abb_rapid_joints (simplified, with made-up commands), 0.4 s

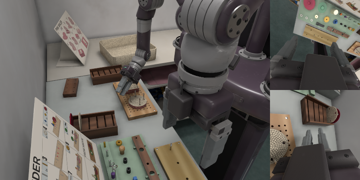R joints 79 36 81 63 -103 -56 -67, 281 -369 120, 76 33 -56, 63 -13 77, 20. L joints 1 8 18 99 0 54 -1, 429 198 419, 0 0 -100, 0 -100 0, 94. Torso joints 866. Base. Camera 651 378 718, -42 -70 -58, -86 51 1
T_ROB_R: MoveAbsJ [79.0,35.8,80.5,62.7,-103.0,-55.9,-67.1], v10, fine, tool0;
T_ROB_R: g_MoveTo 20.1;
T_ROB_L: MoveAbsJ [1.3,8.4,18.2,98.9,-0.2,54.3,-1.2], v10, fine, tool0;
T_ROB_L: g_MoveTo 94.0;
Set_torso [866.0];
Set_base [0.0,0.0,0.0];

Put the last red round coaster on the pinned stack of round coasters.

T_ROB_R: MoveAbsJ [56.0,35.4,67.7,66.7,-99.1,-43.7,-36.7], v300, fine, tool0;
T_ROB_L: MoveAbsJ [1.3,8.3,18.2,98.9,-0.1,54.4,-1.3], v10, fine, tool0;
